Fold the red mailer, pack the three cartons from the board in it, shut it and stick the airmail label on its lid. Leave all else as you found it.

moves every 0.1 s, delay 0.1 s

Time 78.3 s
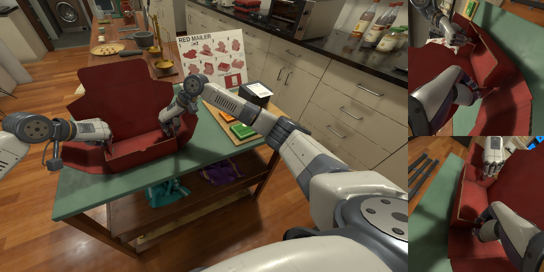C546 R468617365499600493401499490000t513540624i517550625m507545563r490543556l478541551e560588335 L412612349480591536413501451000t515460624i517448626m506455563r490457556l478458551e374582247

R501512501498500498500 L500484502t500504500i499496500
L500470502498500499500t500516500i498481499m500501505r500500503l501502503
Rt505526488i505474486 L500467501489500494500t500521500i499478499m500501504r500501503l501503505
L500468499480499489500t500514500i499484499m500501507r500502507l500501503
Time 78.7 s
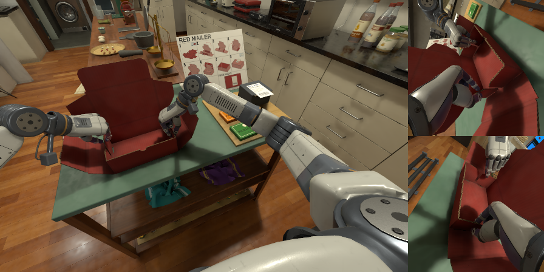C546 R468617365499600493401499490000t513540624i517550625m507545563r490543556l478541550e561588335 L412605349481592535413500451004t515468624i516441626m506456564r490458556l478459551e374579249

L500466494480498485500i500494500r500501503l500501505
L497465487485496483500m500500506r500500502
L489469482492494484500r500500502l501501504
L481475480497492486500l501500502e486495476
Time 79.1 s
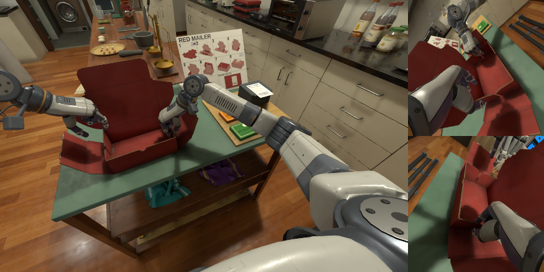C546 R468617365499600493401498490000t512540623i517550625m507545563r490543556l479541550e561588335 L413590345500599511415505448026t515482624i515425625m506457572r490459562l478461558e375571255

L473486480502493488500r500500502
L465493481506495490500r500500502
L457499481507496490500
L454500481507496491500
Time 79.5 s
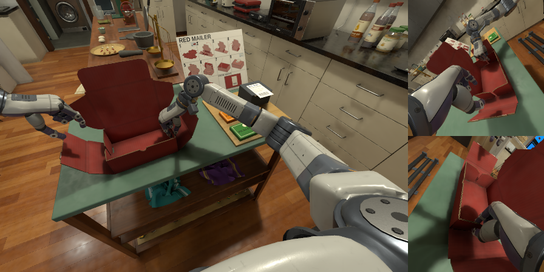C546 R468617365499600493401498490000t512540623i517550625m507545563r490543556l479541550e561588335 L403582335517598514423521440026t515482624i515425625m506457574r490459564l479461560e369572243

L458502482506496492500r500501501
L466502486505497493500
L481502494
L493502500
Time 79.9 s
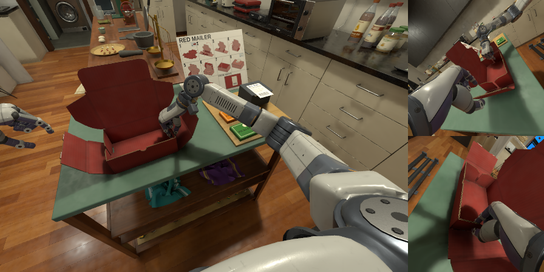C546 R468617365499600493400498490000t512540623i517550625m507545563r490543556l479541550e561588335 L386582328527593524430537439026t515482624i515425625m506457574r490460566l479461560e366575230

hold
L500501502
hold
Lt500501501i500499501m500500501
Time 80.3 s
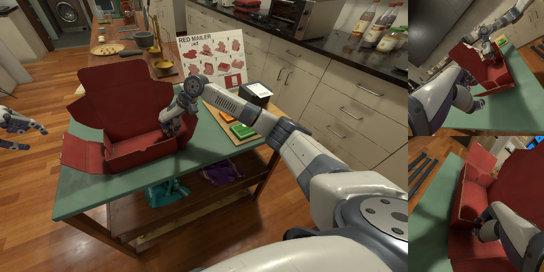C546 R468617365499600493401498490000t512540623i517550625m507545563r490543556l479541550e561588335 L384582327528593525430537439026t515482624i515425625m506457574r490460566l479461560e366575229

Lt500507502i501491502m499499512
Lt500517501i503484501m498487534
Lt500525499i505479499m498456546
Lt500522497i506482498m499443535
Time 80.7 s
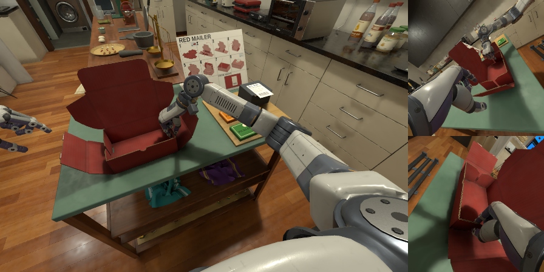C546 R468617365499600493401498490000t512540623i517550625m507545563r490543556l479541550e561588335 L384582327528593525430537439048t515494626i517411627m505450601r490460566l479461560e366575229

Li506488498m502459515
Li503493498m502477501
hold
hold
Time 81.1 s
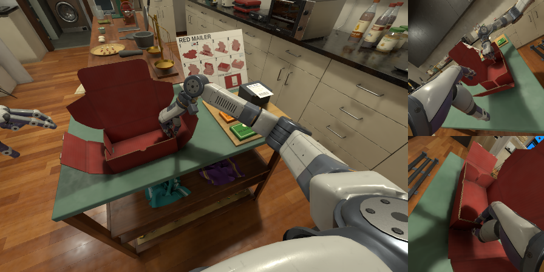C546 R468617365499600493401498490000t512540623i517550625m507545563r490543556l479541550e561588335 L385582327528593525430537439096t515512623i523395624m506397626r490460566l479461560e366575229

hold
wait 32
L493505499503499496500t500484501i500516501m501511500
L486508495506498493500t500483501i500517501m501512500e498504482
L482511493507497492500t500485501i500514501m500512500e499507479
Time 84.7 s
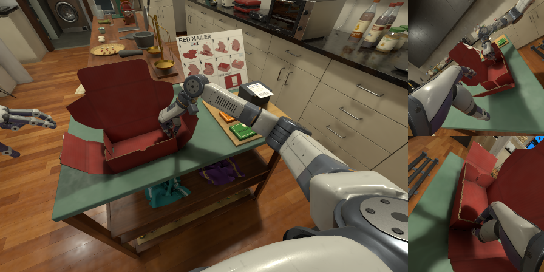C546 R468617365499600493401498490000t512540623i517550625m507545563r490543556l479541550e561588335 L384582326530592526431540440094t515508624i523399625m506397625r490460566l479461560e366576228

L483512493507497492500i500507500m500512500
L488515495506497492500t500493500m500502500
L492516497506498493500t501481499i500509500m500506500r500499498l500500498
L495519499505500494500t500496500i500503500m500503500r500499500l501500500
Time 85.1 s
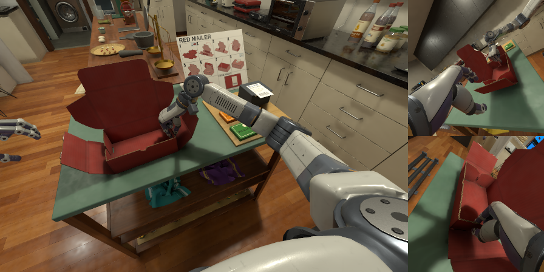C546 R468617365499600493400498490000t512540623i517550625m507545563r490543556l479541550e561588335 L378586323539584537439554442064t515492625i523414625m506412625r490460566l479461560e366580220

L498520501505501495500t500505500i500499500m500504500r500500501l500500501
L502523502505501495500l500500501
L504525503504501495500
L504525503504501495500
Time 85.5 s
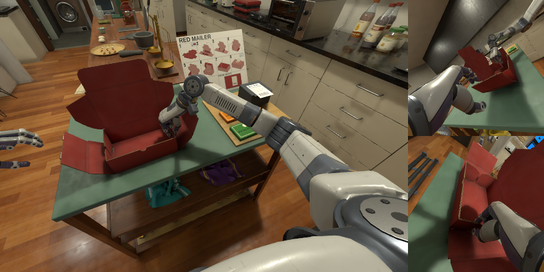C546 R468617365499600493401498490000t512540623i517550625m507545563r490543556l479541550e561588335 L377594323545578544443563447059t515489624i523416625m506415625r490460566l479461560e368586218

L504524503504501495500
L503522503504501495500
L503519503503501496500e505510503
L501512503e502504501
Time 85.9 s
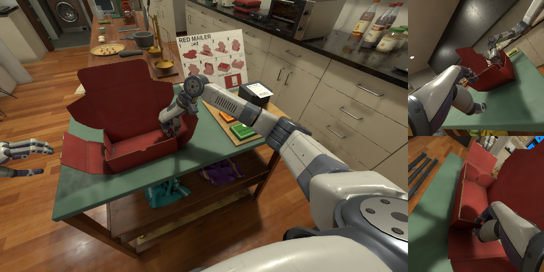C546 R468617365499600493400498490000t512540623i517550625m507545563r490543556l479541550e561588335 L379603323552571548448570452060t515491624i523416625m506415625r490460566l478461560e371593218

hold
L500501502
hold
L501502502500501500500
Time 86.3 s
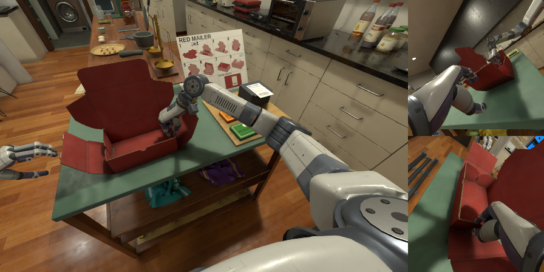C546 R468617365499600493400498490000t512540623i517550625m507545563r490543556l479541550e561588335 L380606324553570549449572453060t515491624i523416625m506415625r490460566l478461560e372594218

L506502502500502500500
L512503502500504499500
L515503502499505499500
L516502504499505500500
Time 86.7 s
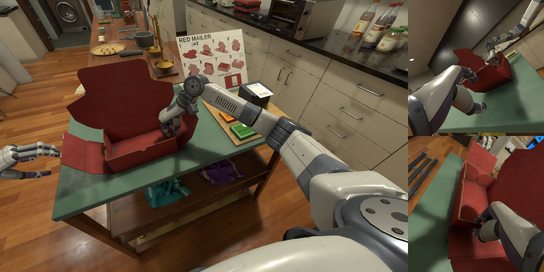C546 R468617365499600493400498490000t512540623i517550625m507545563r490543556l479541550e561588335 L383606323555569547447572455060t515491624i523416625m506415625r490460566l478461560e372595219

L520494509500505501500
L524486514501506500500
L527485518501506500500e501497519
L528488519500506501500
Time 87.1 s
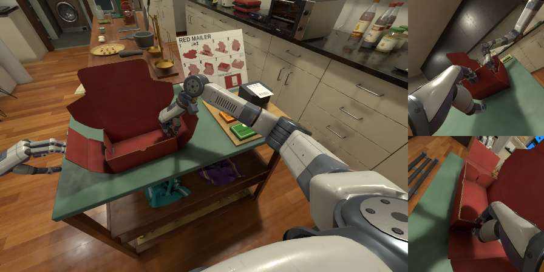C546 R468617365499600493400498490000t512540623i517550625m507545563r490543556l479541550e561588335 L392603326558569543444572460060t515491624i523416625m506415625r490460566l478461560e373595223

L529492519500506500500
L529496520501506500500
L530501520i501500500
L529505518500502500500
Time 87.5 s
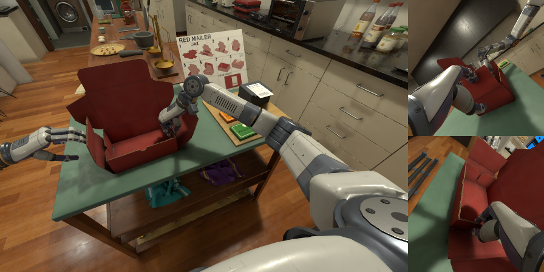C546 R468617365499600493400498490000t512540623i517550625m507545563r490543556l479541550e561588335 L405599333561569538440572466060t515491624i523416625m506415625r490460566l478461560e375596233

L523509513
L516511510501500501500
L511514507501499501500e503505501
L509515506e503504500
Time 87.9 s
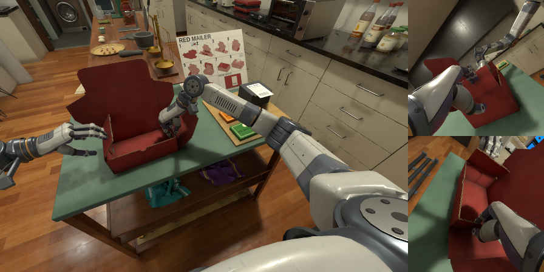C546 R468617365499600493401498490000t512540623i517550625m507545563r490543556l479541550e561588335 L415601339561569538439572467061t515491624i524416625m506415625r490460566l478461560e379598237

L506513506499499501500
L503511505499499503500
L502509505498500503500
L502509505498500503500
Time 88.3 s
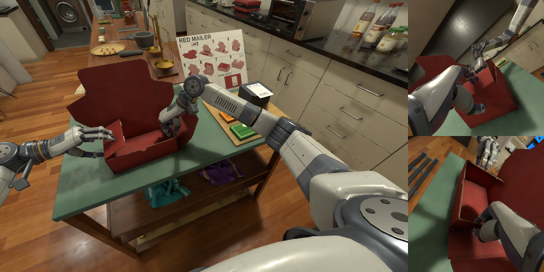C546 R468617365499600494400498490000t512540623i517550625m507545563r490543556l479541550e561588335 L418606340560571538438571467061t515491624i524415625m507415625r490460566l478461560e379600238

L501507504i499500500
hold
hold
L501503503499499501500t500494500
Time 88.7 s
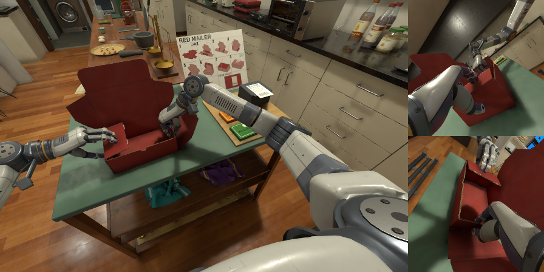C546 R468617365499600493400498490000t512540623i517550625m507545563r490543556l479541550e561588335 L418608341558572537436569466061t515491624i524415625m507415625r490460566l478461560e380600238

L502504504498499503500t500488500
L502505504497498506500t500488500
L502504503497497508500t500498500i500501500
L502504503496496509500t500496499i500505500m500505499r500500499l500500499
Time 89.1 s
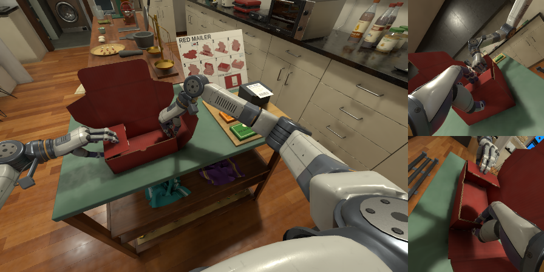C546 R468617365499600493400498490000t512540623i517550625m507545563r490543556l479541550e561588335 L419609341554576537434565463054t515484625i523415625m507415625r490460566l478461560e379599238

L502505503496496511500t500497499r500500498l501500498
L502506503495496512500t500495499i500505500m500505500
L501505503495496511500t501496500i500505500r500499498
L501506503495496511500t501495500m500503500
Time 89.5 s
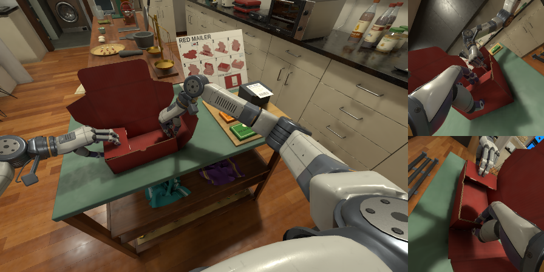C546 R468617365499600493400498490000t512540623i517550625m507545563r490543556l479541550e561588335 L419610342540585535427552456047t515481624i524419625m507419624r490460565l479461558e376594238

L501506503496496511500i500504500m500503500l500499499
L501506503495497511500t501496500i499504500m500503500
L501506503495497510500t501496500i499504500m500503500
L501505503495497510500t500495500i500504500m500503500e496487506
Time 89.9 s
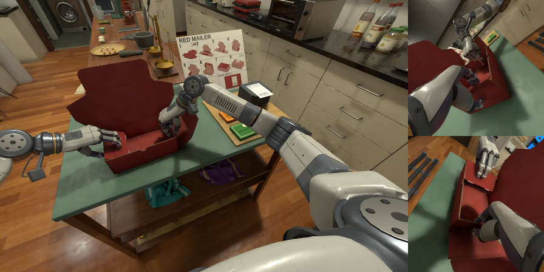C546 R468617365499600493400498490000t512540623i517550625m507545563r490543556l479541550e561588335 L419612342523592531422537449040t515478624i524423625m507423625r490459563l479460557e374589239

L500504503495498509500t500495499e497488507
L500504503496498507500t500495499i500503500m500503500e499493506
L500504503498499505500t500495499i500503500e499495504
L500504502498499503500t500495499i500503500m500503500
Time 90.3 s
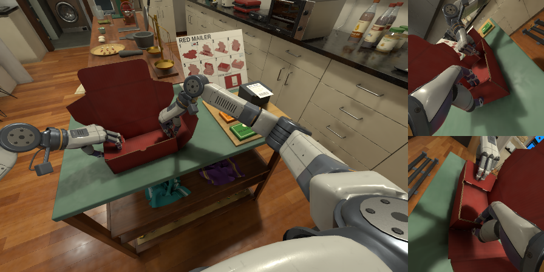C546 R468617365499600493400498490000t512540623i517550625m507545563r490543556l479541550e561588335 L419613342510596525420523444034t515475624i524426625m507426625r490459563l479460557e373585241

L499503502498499502500t501493499i500503500r500500499
Lt501492499i500504500m500503500l500500499
Lt501491498i499504499m499504499r500500499
L500503502500500500500t501490498i499505499m499505499r500500499
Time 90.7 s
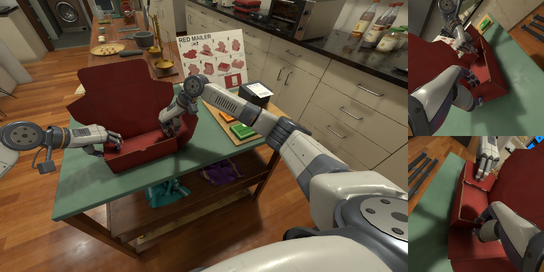C546 R468617365499600493400498490000t512540623i517550625m507545563r490543556l479541550e561588335 L418613341506597524420519443030t515473624i524429625m507428625r490459563l479460557e372583242

Lt501489498i499505499m500505499
Lt501488497i500505499r500500499
Lt501487497i500505499m500505499l500500499
Lt502485496i500505499m500505499
